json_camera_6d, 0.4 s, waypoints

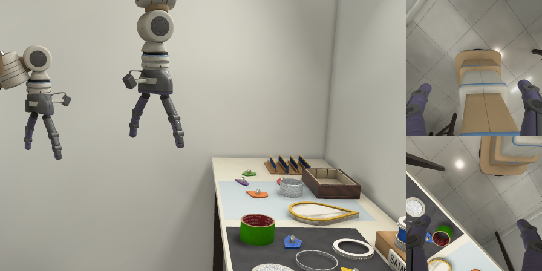R -107 1 937, -2 98 20, -77 -15 62, 126, tips 0 -74 146, 0 74 147. L -423 36 1110, -2 98 20, 77 14 -62, 126, tips 0 75 146, 0 -74 147. Base. Camera 463, 2 -98 -20
{"right": {"position": [-0.107, 0.001, 0.937], "rotation": [-0.640, 0.138, -0.756, -0.768, -0.145, 0.624], "gripper": 0.126, "thumb": [0.000, -0.074, 0.146], "index": [0.000, 0.074, 0.147]}, "left": {"position": [-0.423, 0.036, 1.110], "rotation": [0.640, -0.138, 0.756, 0.768, 0.145, -0.624], "gripper": 0.126, "thumb": [0.000, 0.075, 0.146], "index": [0.000, -0.074, 0.147]}, "base": [0.000, 0.000, 0.000]}

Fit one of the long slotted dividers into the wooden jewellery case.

{"right": {"position": [-0.106, 0.001, 0.937], "rotation": [-0.640, 0.140, -0.755, -0.768, -0.145, 0.624], "gripper": 0.126, "thumb": [0.000, -0.074, 0.146], "index": [0.000, 0.074, 0.147]}, "left": {"position": [-0.423, 0.036, 1.110], "rotation": [0.640, -0.140, 0.755, 0.768, 0.145, -0.624], "gripper": 0.126, "thumb": [0.000, 0.075, 0.146], "index": [0.000, -0.074, 0.147]}, "base": [0.038, -0.010, 0.031]}
